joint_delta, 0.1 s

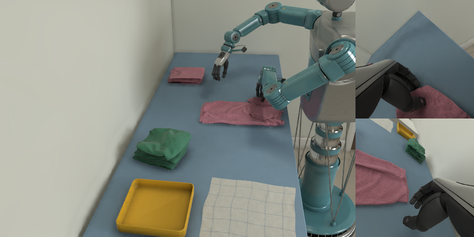R joints 97 46 -110 87 106 -35 -23, 555 -196 132, 0 1 -100, 59 81 0, 30, tips 15 24 124, 21 69 125, 4 69 125. L joints 55 -5 -88 84 38 -55 18, 328 -195 17, 0 1 -100, -28 96 1, 27, tips 15 -26 125, 21 -67 125, 4 -68 125. Torso joints 327. Base. Camera 429 1620 966, 17 -84 -52, -98 -18 -4

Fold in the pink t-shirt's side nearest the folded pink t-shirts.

Rt500500500i500500500m500500500 L499503500502499501500490t501494500i500504500m500505500
